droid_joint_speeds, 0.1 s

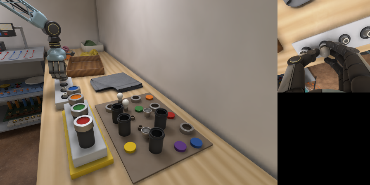R joints -36 58 -49 101 -123 -50 -51, 739 25 909, 0 0 -100, -98 -19 0, 28, tips 0 -24 175, 30 15 175, 0 28 179, -30 13 175. Torso joints 584. Camera -123 -554 1279, 88 9 -46, 11 -99 2

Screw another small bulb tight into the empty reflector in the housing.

[-0.17, 0.18, -0.28, 0.00, 0.22, -0.19, 1.53, 0.91, 0.000, 0.000, 0.000, 0.000, 0.000, 0.000, 0.000, 0.000, 0.000, 0.000, 0.000, 0.000, 0.000]
